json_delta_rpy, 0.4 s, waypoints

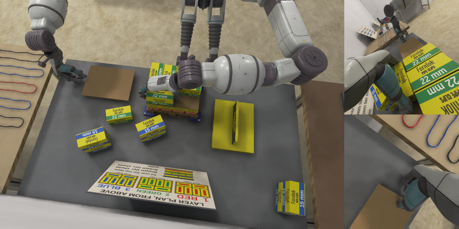R 503 -629 57, 4 74 -67, -4 -67 -74, 34, tips 21 31 153, 30 85 155, 6 85 155. L 624 -212 153, 0 -2 -100, 6 100 -2, 119, tips 22 19 149, 31 -135 151, 6 -125 155. Camera 1075 -135 1037, -38 -2 -93, -6 100 1

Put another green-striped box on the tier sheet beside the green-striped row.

{"right": {"position": {"x": -0.1, "y": 0.0, "z": 0.0}, "grip": 0.29, "thumb": {"thumb_x": -0.3, "thumb_y": -0.1, "thumb_z": -0.1}, "index": {"index_x": 0.0, "index_y": 0.6, "index_z": 0.1}, "middle": {"middle_x": 0.0, "middle_y": 0.8, "middle_z": -0.5}}, "left": {"position": {"x": 0.3, "y": -0.1, "z": 12.9}, "rotation": {"roll": 0.1, "pitch": 0.0, "yaw": 0.0}, "thumb": {"thumb_x": -0.6, "thumb_y": 6.9, "thumb_z": -4.9}, "index": {"index_x": -0.5, "index_y": -6.8, "index_z": -4.4}, "middle": {"middle_x": 0.0, "middle_y": -14.1, "middle_z": -5.9}}}
